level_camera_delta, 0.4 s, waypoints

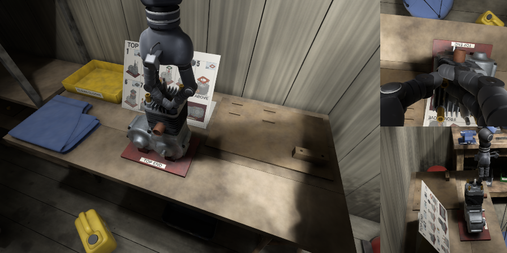R -49 304 372, 0 100 0, -95 0 30, 0, tips 0 -12 176, 15 1 174, -15 14 178. Base. Camera 607, 0 74 68, 100 0 0

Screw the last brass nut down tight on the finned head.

R501500500500469500507t500494500i500508501m500505500 B500500500
